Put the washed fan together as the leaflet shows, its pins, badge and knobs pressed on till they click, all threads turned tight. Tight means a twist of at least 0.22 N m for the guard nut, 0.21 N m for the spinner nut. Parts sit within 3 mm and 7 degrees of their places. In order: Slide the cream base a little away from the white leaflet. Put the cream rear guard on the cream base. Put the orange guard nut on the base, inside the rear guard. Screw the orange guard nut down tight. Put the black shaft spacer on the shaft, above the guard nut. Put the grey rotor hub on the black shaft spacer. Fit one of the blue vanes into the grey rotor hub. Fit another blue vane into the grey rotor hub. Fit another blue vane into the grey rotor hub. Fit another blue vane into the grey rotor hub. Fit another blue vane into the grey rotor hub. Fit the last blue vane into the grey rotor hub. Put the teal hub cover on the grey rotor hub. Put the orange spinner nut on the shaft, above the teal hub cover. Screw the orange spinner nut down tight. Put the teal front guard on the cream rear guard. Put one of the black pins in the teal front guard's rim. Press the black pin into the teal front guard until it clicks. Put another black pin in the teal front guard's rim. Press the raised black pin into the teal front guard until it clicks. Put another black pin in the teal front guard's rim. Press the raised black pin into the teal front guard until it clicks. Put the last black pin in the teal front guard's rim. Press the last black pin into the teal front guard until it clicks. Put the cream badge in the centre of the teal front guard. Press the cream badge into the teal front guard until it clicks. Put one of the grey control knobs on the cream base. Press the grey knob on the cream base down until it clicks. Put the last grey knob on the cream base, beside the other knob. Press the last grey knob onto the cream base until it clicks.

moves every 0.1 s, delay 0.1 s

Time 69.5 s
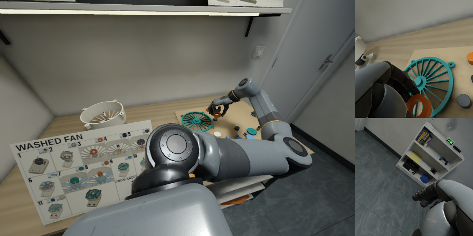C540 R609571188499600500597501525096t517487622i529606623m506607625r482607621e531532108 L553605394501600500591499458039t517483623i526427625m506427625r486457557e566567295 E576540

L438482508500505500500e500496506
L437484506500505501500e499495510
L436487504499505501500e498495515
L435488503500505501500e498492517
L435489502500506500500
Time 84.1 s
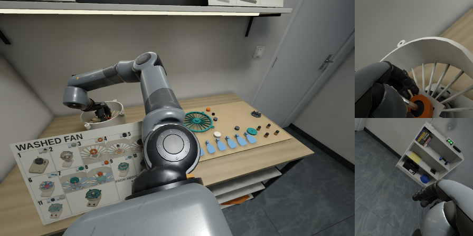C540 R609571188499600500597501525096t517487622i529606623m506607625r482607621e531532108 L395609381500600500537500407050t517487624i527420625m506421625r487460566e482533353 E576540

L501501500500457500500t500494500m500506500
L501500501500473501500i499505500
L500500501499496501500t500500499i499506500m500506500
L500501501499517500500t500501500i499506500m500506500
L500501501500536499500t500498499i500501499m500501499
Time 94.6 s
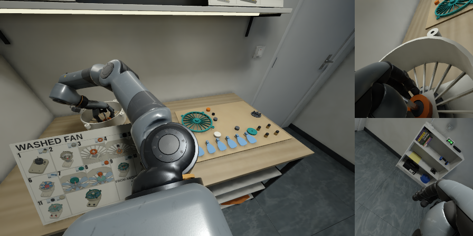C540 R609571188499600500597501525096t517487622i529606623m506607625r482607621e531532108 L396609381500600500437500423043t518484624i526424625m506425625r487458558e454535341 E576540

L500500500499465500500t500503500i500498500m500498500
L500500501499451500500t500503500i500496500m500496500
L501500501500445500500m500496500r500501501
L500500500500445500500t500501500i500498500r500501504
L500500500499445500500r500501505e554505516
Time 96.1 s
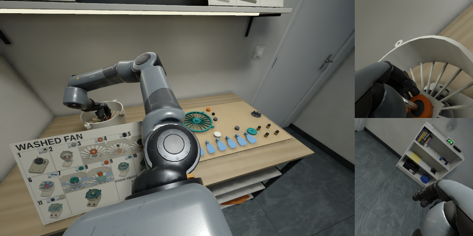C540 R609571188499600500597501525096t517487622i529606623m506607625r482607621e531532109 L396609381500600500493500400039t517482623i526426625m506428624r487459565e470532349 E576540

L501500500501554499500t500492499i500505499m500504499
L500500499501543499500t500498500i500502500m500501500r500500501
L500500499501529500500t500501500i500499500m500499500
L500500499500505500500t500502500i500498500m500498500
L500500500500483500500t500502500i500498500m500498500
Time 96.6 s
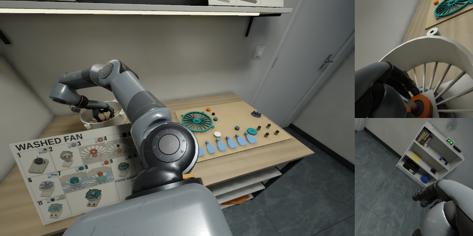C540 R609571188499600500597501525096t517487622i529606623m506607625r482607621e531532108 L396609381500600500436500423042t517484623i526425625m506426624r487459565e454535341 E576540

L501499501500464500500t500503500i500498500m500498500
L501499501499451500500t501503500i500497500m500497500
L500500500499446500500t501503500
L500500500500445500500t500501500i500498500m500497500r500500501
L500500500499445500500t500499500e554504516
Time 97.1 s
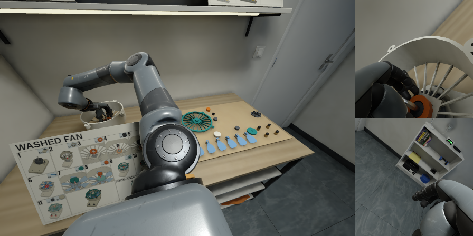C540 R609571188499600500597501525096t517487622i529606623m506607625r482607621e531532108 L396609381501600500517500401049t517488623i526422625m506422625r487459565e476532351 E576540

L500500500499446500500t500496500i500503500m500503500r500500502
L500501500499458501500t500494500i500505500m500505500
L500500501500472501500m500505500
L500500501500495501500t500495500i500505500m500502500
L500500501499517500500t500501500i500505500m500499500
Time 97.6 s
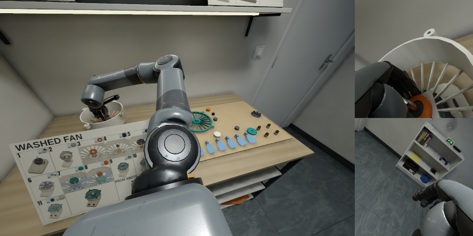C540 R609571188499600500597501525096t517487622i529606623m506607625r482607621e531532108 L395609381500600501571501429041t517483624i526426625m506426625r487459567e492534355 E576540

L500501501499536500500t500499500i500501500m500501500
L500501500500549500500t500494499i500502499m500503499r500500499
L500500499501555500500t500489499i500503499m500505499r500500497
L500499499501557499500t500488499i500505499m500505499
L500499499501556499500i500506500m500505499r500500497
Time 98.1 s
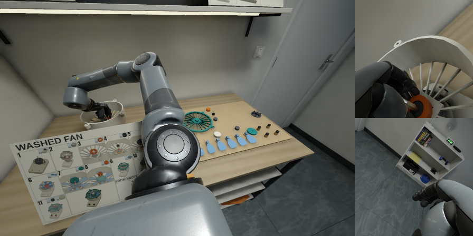C540 R609571188499600500597501525096t517487622i529606623m506607625r482607621e531532108 L396609381500600499493499400040t517482624i526426625m506426625r487459564e470532349 E576540

L500499499501554499500t500492499i500505499m500504499
L499499499501543499500t500498500i500502500m500501500r500500501
L499500499501528500500t500501500i500499500m500499500
L499499499501506500500t500502500i500499500m500499500
L500499500500484500500t500502500i500498500m500498500
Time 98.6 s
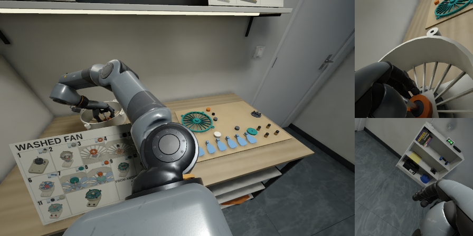C540 R609571188499600500597501525096t517487622i529606623m506607625r482607621e531532108 L396609381500600500436500423043t517484624i526424625m506424625r487459565e454535341 E576540

L501500501499464500500t500503500i500498500m500498500
L501500501499451500500i500497500m500497500
L500500500500445500500m500497500
L500500500500444500500
L500500500499445500500i500499500r500500501e554507517
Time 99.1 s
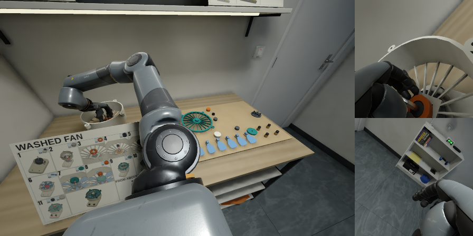C540 R609571188499600500597501525096t517487622i529606623m506607625r482607621e531532108 L396609381501600500517500401049t517486624i526421625m506421625r487459565e476532351 E576540

L500500500499447500500t500496500i500503500m500504500r500501502
L500501500499457501500t500494500i499505500m500506500
L500500501499470501500i499506500r500500501
L500500501499485501500t500500499i499506500m500506500
L500500500500495500500t500498499i500502499m500502499
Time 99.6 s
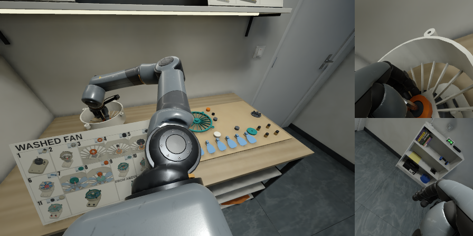C540 R609571188499600500597501525096t517487622i529606623m506607625r482607621e531532108 L395609381500600501575501434042t516484624i526426625m506426625r487460567e494536355 E576540

L500501500t501493499i500503499m500503499r500500499
Lt501488499i500504499m500504498r500500497
L500500500499502500500t501487499m500505499
L500500500500511500500i500505499r500500497
L500500500500522500500t501492499i500504499m500504499r500500497
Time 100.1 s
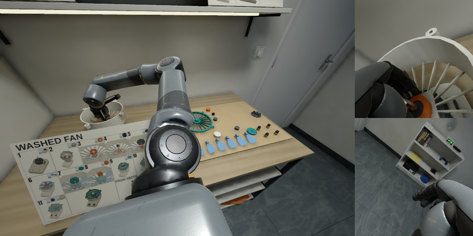C540 R609571188499600500597501525096t517487622i529606623m506607625r482607621e531532108 L395609381500600500571500430040t516482624i526426625m506426625r487460564e492535355 E576540

L500500500500537500500t501493499r500500497
L500500500501549500500t501492499i500505500m500505499r500500497
L500500500501555500500t501490499r500500497
L500500500501556500500t500489498i500506499
L500500500501556499500m500505498r500499498
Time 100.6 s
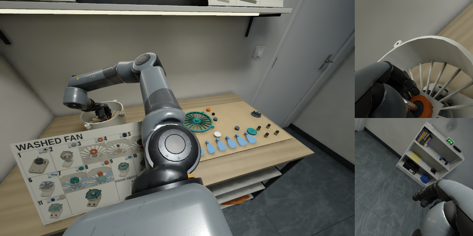C540 R609571188499600500597501525096t517487622i529606623m506607625r482607621e531532109 L396610382500600499492499400040t517482624i526426625m506426625r487460559e470532349 E576540

L500500499501553499500t500492499i500504499m500504499
L499500499501543499500t500497500i500501500m500501500r500500501
L499499499501528500500t500501500i500499500m500499500
L499499499501505500500t500502500i500499500m500499500
L500500500500484500500t500502500i500499500m500498500
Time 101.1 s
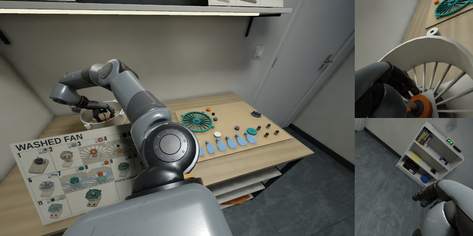C540 R609571188499600500597501525096t517487622i529606623m506607625r482607621e531532108 L396610381500600500437500423043t518483624i526424625m506425625r487459559e454535341 E576540

L501500501499465500500t500503500i500498500m500498500
L501500501499451500500t500504500i500496500m500496500
L500500500500445500500t500503500
L500500500500445500500
L500500500499445500500t500499500r500501503
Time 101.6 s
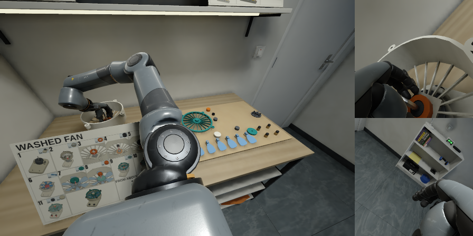C540 R609571188499600500597501525096t517487622i529606623m506607625r482607621e531532108 L396610381501600500517500401051t517487624i527420625m506420625r487459559e476532351 E576540

L500500500499446500500t499496500i500503500m500504500r500500507e552510513
L500500500499458501500t499494500i500505500m500506500
L500501501499473501500
L500501501500495500500t500501500i500505500m500506500
L500500501500517500500t500501500i500505500m500506500
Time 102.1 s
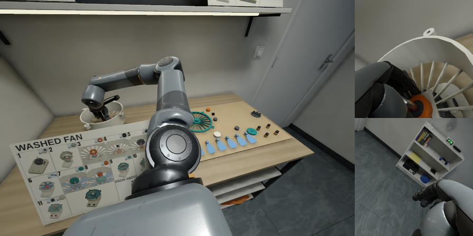C540 R609571188499600500597501525096t517487622i529606623m506607625r482607621e531532108 L395610381500600501571500429042t516484624i526425625m506426625r487459566e492536355 E576540

L500500501500536500500i500502500m500501499
L500500500500549500500t500494500m500502499
L500500499501555500500t500489499i500501500m500503499r500500498
L500500499501556500500t500486498i500504499m500504499r500500497
L501500500501556499500t501490499i500505499
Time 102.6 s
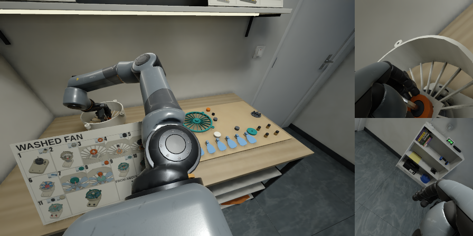C540 R609571188499600500597501525096t517487622i529606623m506607625r482607621e531532109 L396610381500600500493500400039t517482624i526426625m506428625r487459565e470532349 E576540

L501500500501554499500t500492499i500506499m500505499
L500500499501543499500t500498500i500502500m500502500r500500501
L500500499500528500500t500501500i500499500m500499500
L500500499500505500500t500502500i500498500m500498500
L500500500500483500500t500502500i500498500m500498500r500500501
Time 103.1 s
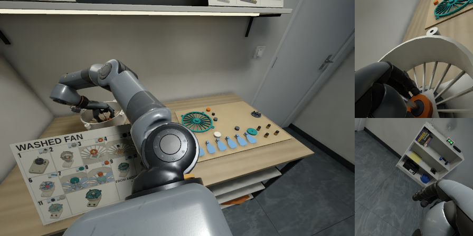C540 R609571188499600500597501525096t517487622i529606623m506607625r482607621e531532108 L396610381500600500436500423042t516484624i526425625m506426625r487459565e454535341 E576540

L501500500500463500500t500503500i500497500m500498500
L501500501500450500500t500505500i500495500m500494500
L500499501499446500500t501504500r500500501
L500500500499445500500t501500500i500498500
L500500500499445500500e555508517
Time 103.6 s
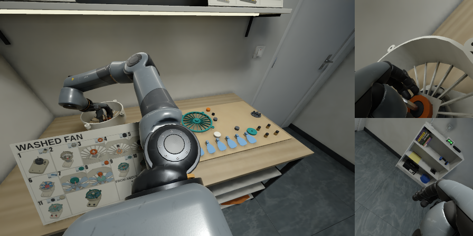C540 R609571188499600500597501525096t517487622i529606623m506607625r482607621e531532108 L396610381501600500517500401052t517488624i527420625m506420625r487459566e476532351 E576540

L500500500499447501500t500498500r500500501
L500500500499457501500m500501500
L500500501500470501500
L499500501500484501500
hold
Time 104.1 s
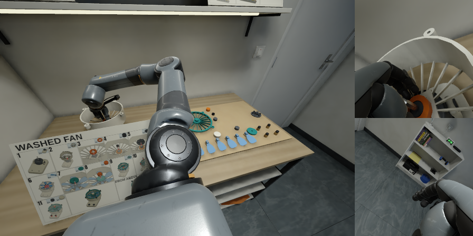C540 R609571188499600500597501525096t517487622i529606623m506607625r482607621e531532108 L395609381500600501575501434050t517487624i527420625m506420625r487459567e494536355 E576540

L500500500
hold
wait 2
L500501500
L500502500500500499500t500497500i500503500m500504500
L500502500t500495500i500505500m500506500
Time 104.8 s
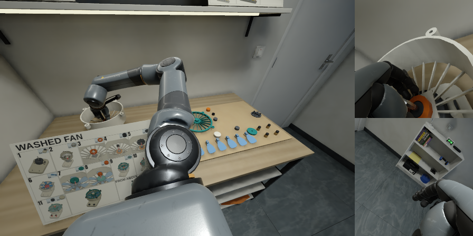C540 R609571188499600500597501525096t517487622i529606623m506607625r482607621e531532108 L396610381500600500575501434050t517486624i527420625m506420625r487459567e494536355 E576540

Li500505500m500506500
Lt500501500i499505500m500506500
Li499506500m500506500
Li499506500m500501499
Lt500499500i500501500m500502499
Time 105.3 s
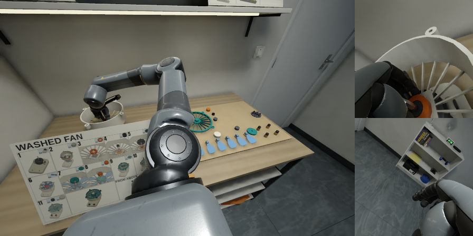C540 R609571188499600500597501525096t517487622i529606623m506607625r482607621e531532108 L396610382500600501575500434042t517486624i526428625m506428626r487459567e494536355 E576540

Lt500492499i500502499m500504498r500500499
Lt501486498i500505498m500508498r500500497
Lt501482497i499508498m500510497
L500500500500501500500t501484497r500500497
L500499500500507500500i499509498r500500497
L500499500500515500500r500500497
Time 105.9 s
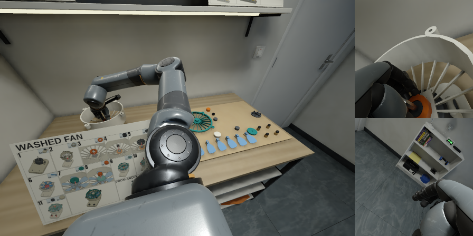C540 R609571188499600500597501525096t517487622i529606623m506607625r482607621e531532108 L396610381500600500574500433038t517483623i526428624m506428625r487459563e493536355 E576540

L500499500500526500500r500500497
L501499500501534500500
L501499500501538500500t500484498r500499497
L501499499501538500500
L501499499501531500500
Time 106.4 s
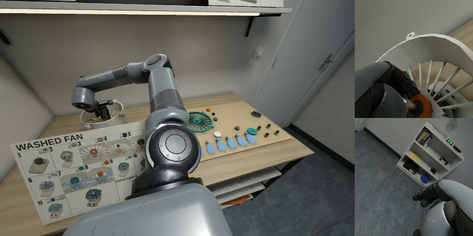C540 R609571188499600500597501525096t517487622i529606623m506607625r482607621e531532108 L396610381500600500528500404038t518483623i526428624m506429625r487459559e478533352 E576540

L501499499501521500500m500508498r500499498
L502499499500512500500
Lt497485497i499511498
hold
hold
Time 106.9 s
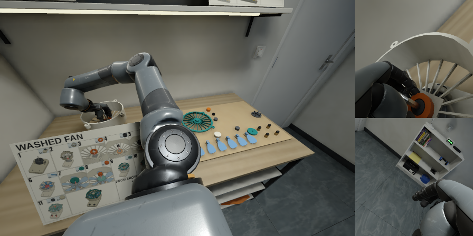C540 R609571188499600500597501525096t517487622i529606623m506607625r482607621e532532108 L395610381500600500502500400038t519482624i526427625m506430625r486457556e472532350 E576540

L503499500500506499500
L503499500500513499500
L503499499500521500500t496485497
L504499499500526500500
L504499499500523499500
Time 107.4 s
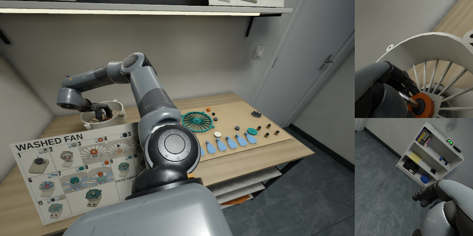C540 R609571188499600500597501525096t517487622i529606623m506607625r482607621e532532108 L395610381500600500481500402038t519483624i526426625m506431625r486457556e465532346 E576540

L504499498500517499500
L505499497500510500500t500487498i499514498m500504499
hold
Lt502489498i499512498
hold
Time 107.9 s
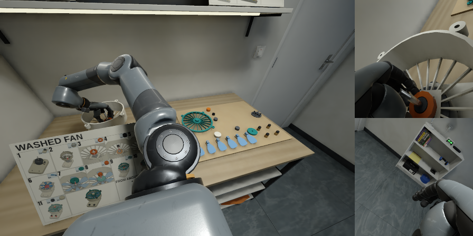C540 R609571188499600500597501525096t517487622i529606623m506607625r482607621e532532108 L395610382500600501461501408033t514479623i526426625m506433624r486457556e461533344 E576540

hold
L503499497499506499500t503489498i499512497
L503499497499513499500
L503499497500521500500
L503499496500526500500
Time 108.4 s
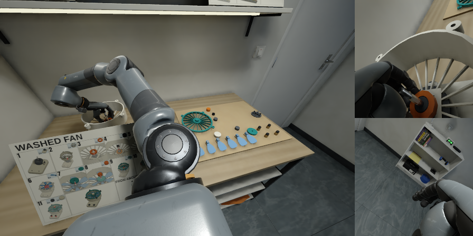C540 R609571188499600500597501525096t517487622i529606623m506607625r482607621e532532108 L395610382500600501446501416033t516479623i526425625m506435624r486457556e456534342 E576540

L503499496499523500500
L501499496499516500500t502489498i499516497m500502499
L500499497499508500500
L500500497499503500500t500488498i499514497
L499499496
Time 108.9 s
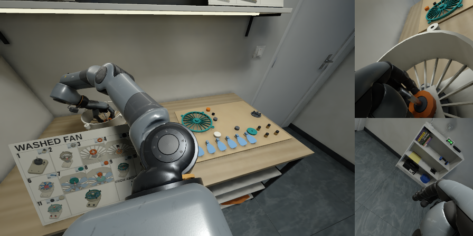C540 R609571188499600500597501525096t517487622i529606623m506607625r482607621e531532108 L396610382500600500427501432034t518480623i526425625m506433624r486457556e451537339 E576540

hold
Lt499491499i499510499m500502500
R500500499 L500498496t500497500i500504500m500501500
L500498496500498500500t500501500i500500499m500500499
L500498497499490500500t500502500i500500499m500499500
L500498498499478500500t500503500i500499500m500499500
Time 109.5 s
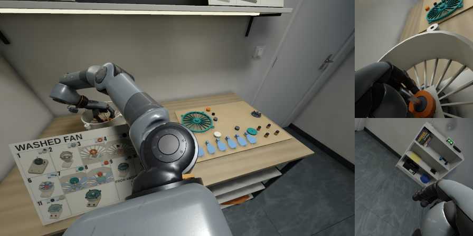C540 R609571188499600500597501525096t517487622i529606623m506607625r482607621e531531108 L396610381501600500431501428038t518481623i526422625m506431625r486457556e452536339 E576540

L501498499499461500500t500503500i500499501m500499500
L500499499499449501500t500506500i500495500m500494499r500501502
L500500500499444501500t500504500i500496500m500489499r500501505
L500501501499442500500t499503500i500499499r500501505
L500501500499442500500t499500500i500502500m500495500r500501506
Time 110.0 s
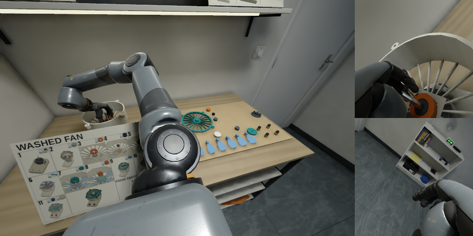C540 R609571188499600500597501525096t517487622i529606623m506607625r482607621e531532108 L396610382501600500513500401051t517487623i527418625m506420624r487459560e475532351 E576540

L499500500499443500500r500501505
L500499500499455501500m500501500r500501504
R500500500 L501500502500469501500t502497500r500500503
L500502502500484501500t502496500
L499503501t501498500i500503499m500502500r500500501
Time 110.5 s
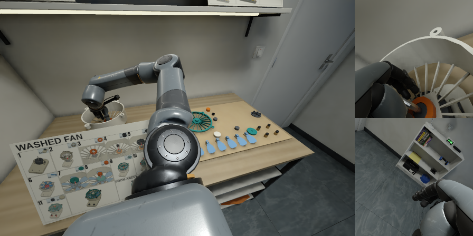C540 R609571188499600500597501525096t517487622i529606623m506607625r482607621e531532108 L395610381500600501575501434052t516489623i527420625m506420624r487460567e493534355 E576540

L499502502499499500500t501499500i500505499m500504500
L500502502i500505500m500504500
Li500504500m500504500
Lt501499500i500504500m500504500
Li500504500m500504500
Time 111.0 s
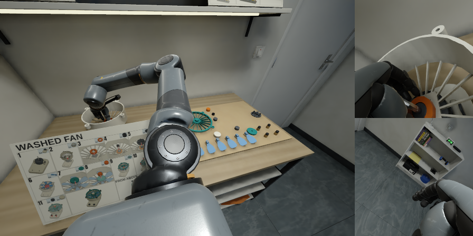C540 R609571188499600500597501525096t517487622i529606623m506607625r482607621e531532109 L395610381500600500575500434048t516490623i526426624m506426624r487460567e493534355 E576540

Li500504500m500504500
Li500504500m500504500
Li500505500m500504500
Lm500504500
Li499506500m500504500
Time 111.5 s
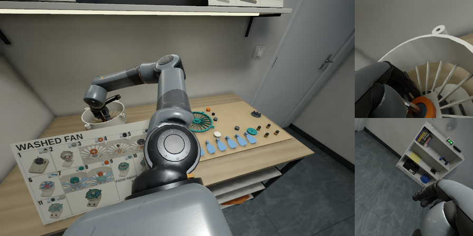C540 R609571188499600500597501525096t517487622i529606623m506607625r482607621e531532109 L395610381500600500575500434044t517491623i526429625m506432624r487460567e493534355 E576540

Li499506499m500504500
Li499507499m500504500
Li499507499m500504500
Lt500496500i500501500m500499500
Lt501490500i500502499m500501499r500500499
Lt501484499i500505498m500504498r500500497
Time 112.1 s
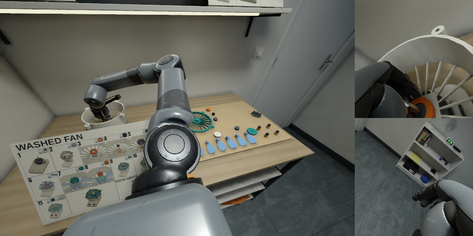C540 R609571188499600500597501525096t517487622i529606623m506607625r482607621e531532108 L396610381500600500575500434040t516491623i525434625m506436624r487460567e493534355 E576540

Lt502480498i499508498m500507498
L500500501500501500500t502482498r500500497
L500500501500506500500t502481498i499510498m500507498r500500497
L500500501501512500500r500500497
L500500501501519500500r500500497
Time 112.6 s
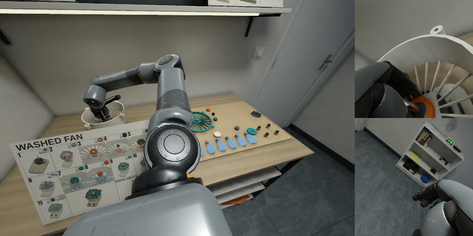C540 R609571188499600500597501525096t517487622i529606623m506607625r482607621e531532109 L396610381500600500571500430037t517489624i525433625m506437624r487460562e491534355 E576540

L500500501500525500500
L501500501500523500500t497481498r500500497
L501500501501517500500
L502500501501509500500t494481497m500504498r500499498
L503500502500504499500i499513496
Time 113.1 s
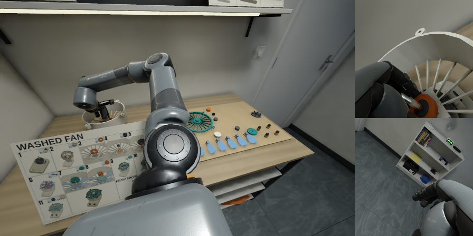C540 R609571188499600500597501525096t517487622i529606623m506607625r482607621e532532109 L395610381499600501544501410033t516486624i525432625m506440623r487460558e484533353 E576540

L504500502t502485498m500502499r500499499
hold
R501501499 Lt503489499i499509498r500499499
Lt501496500i500503500m500501500r500500501
Lt500501500i500499500m500499500
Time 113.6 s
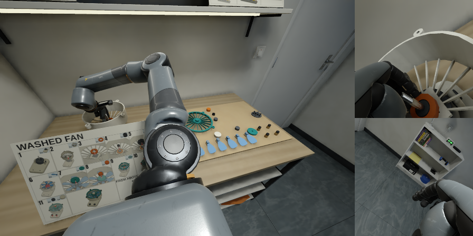C540 R609571188500600500597500525096t517487622i529606623m506607625r482607621e531532108 L395610381500600500542500409032t514485623i525432625m506440623r487458557e483533353 E576540

Lt500501500i500499500m500499500r500501501
R502500501 Lt500502500i500499500m500498500
L503500501t501502500i500498500m500498500
Lt501504500i501493499m500492500r500500501
Lt503506500i501488499m500481500r500501504
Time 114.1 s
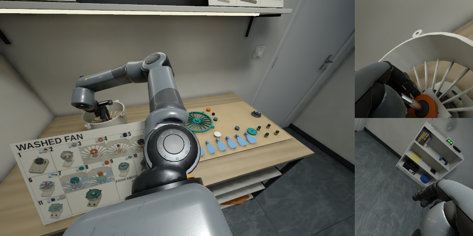C540 R609571188499600500597501525096t517487622i529606623m506607625r482607621e531532108 L395610381500600500542500409040t513489623i526429625m506436624r487459558e483533353 E576540

Lt504505500i501492500m500480500r500501506
R500500501 L499500499t504503500i500496500m500489501r500501506
L498499499t501498500i500499500m500499501r500500504
L498491499t500496500r500500503
L499480499t500494500m500502500
